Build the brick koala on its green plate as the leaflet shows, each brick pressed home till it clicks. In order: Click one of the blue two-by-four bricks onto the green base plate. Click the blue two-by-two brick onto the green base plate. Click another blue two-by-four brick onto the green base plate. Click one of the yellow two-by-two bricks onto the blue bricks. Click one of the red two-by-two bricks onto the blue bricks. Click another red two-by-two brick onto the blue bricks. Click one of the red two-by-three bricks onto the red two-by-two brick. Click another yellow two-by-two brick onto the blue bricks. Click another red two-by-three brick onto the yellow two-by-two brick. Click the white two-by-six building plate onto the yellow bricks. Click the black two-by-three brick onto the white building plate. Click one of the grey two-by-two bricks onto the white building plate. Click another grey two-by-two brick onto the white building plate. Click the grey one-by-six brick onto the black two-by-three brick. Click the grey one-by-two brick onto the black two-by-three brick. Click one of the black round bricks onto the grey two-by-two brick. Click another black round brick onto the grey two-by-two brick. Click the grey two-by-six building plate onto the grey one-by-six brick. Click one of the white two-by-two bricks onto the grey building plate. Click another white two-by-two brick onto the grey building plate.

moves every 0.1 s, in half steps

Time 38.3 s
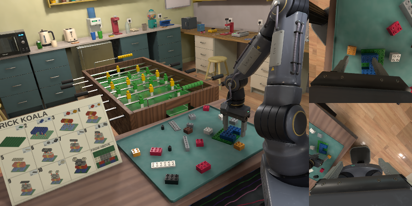C524 R656568466500600500596500472110e644516389 L567645474500600500436500577072e595521444

L523512442500520500500e489486477
L514518462500512500500e488496497
L508512483
hold
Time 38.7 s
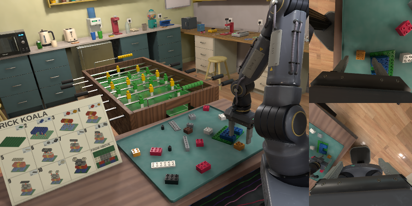C524 R656568466500600500596500472110e644516389 L569648467500600500443500582072e593519442

L500498498
hold
L500500498500500500469
L500506498
L500514498
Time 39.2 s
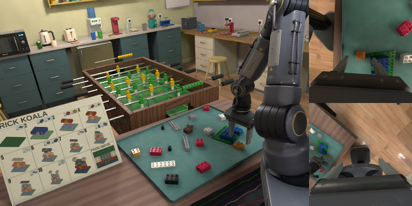C524 R656568466500600500596500472110e644516389 L569649467500600500442500582072e593520442

L500518498
L500518498
L500516498
L500518498
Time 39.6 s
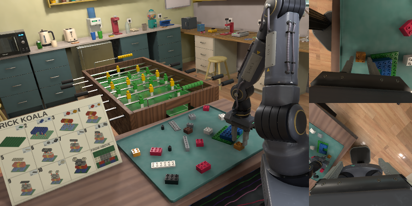C524 R656568466500600500596500472110e645516389 L569653467500600500442500582041e590521447

L500516498
L500514498
L500508498
hold
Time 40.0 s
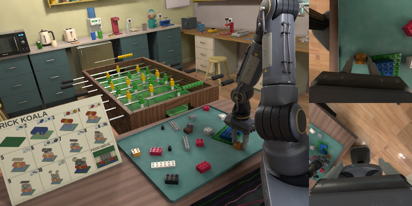C524 R656568466500600500596500472110e645516389 L569656467500600500442500582041e588523450

L500500498
hold
hold
L500498498500500500460
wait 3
